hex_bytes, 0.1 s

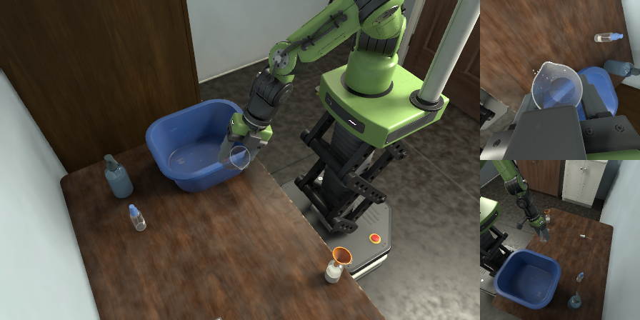R -40 703 606, -43 89 -15, -89 -45 -10, 55. Camera 925, -3 76 65, 100 3 0

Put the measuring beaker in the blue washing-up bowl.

74088B83C8398698D5723
